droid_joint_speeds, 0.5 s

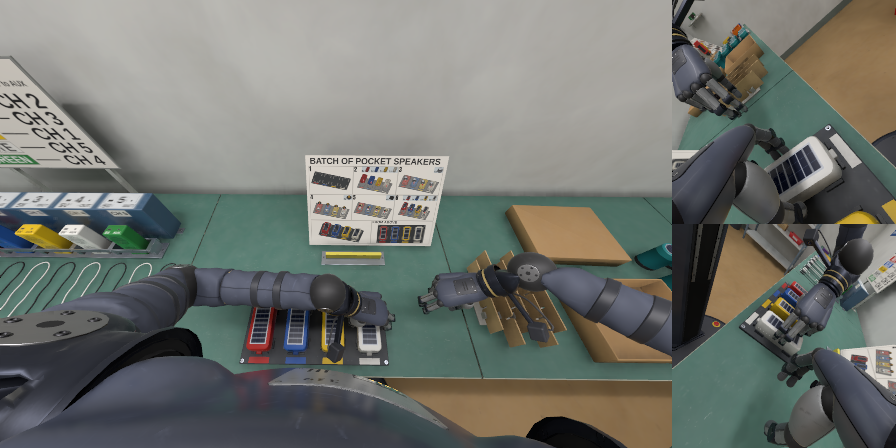R joints 55 70 -88 118 101 -48 -69, 330 -215 89, 0 1 -100, -19 98 0, 52, tips 15 13 124, 24 80 126, 6 80 126, -10 40 66, -21 39 60. L joints 30 29 -80 121 31 -60 5, 265 -45 45, 0 1 -100, -17 99 1, 62, tips 16 -7 124, 23 -84 125, 6 -83 125, -10 -43 56, -22 -41 51. Torso joints 760. Base. Camera 121 14 681, 57 11 -81, 20 -98 0

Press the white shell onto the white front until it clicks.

[0.00, 0.00, 0.00, 0.00, 0.00, 0.00, 0.00, 0.46, 0.000, 0.000, 0.000, 0.000, 0.000, 0.000, 0.000, 0.000, 0.000, 0.000, 0.000, 0.000, 0.000, 0.000, 0.000, 0.09, 0.55, 0.13, 0.36, 0.34, 0.11, -0.15, 0.14, -0.002, 0.008, 0.000, 0.000, -0.015, 0.000, 0.000, -0.014, 0.000, 0.000, 0.003, 0.011, -0.002, 0.002, 0.010, 0.000, 0.000, 0.000, 0.000]
